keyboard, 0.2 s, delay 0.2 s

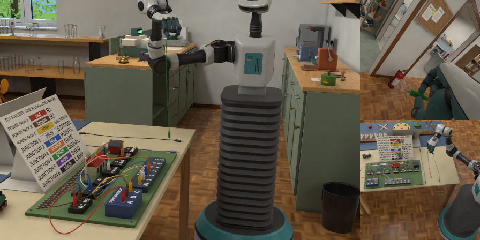R -19 147 1839, 27 92 -30, 59 -40 -70, 1, tips 18 35 106, 19 56 107, 6 45 63, -10 43 56, -22 42 50. Base. Camera 1416, 1 26 96, 100 -2 0

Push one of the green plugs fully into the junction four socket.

> d1 r1 w1 x1 B 8 1 0.0
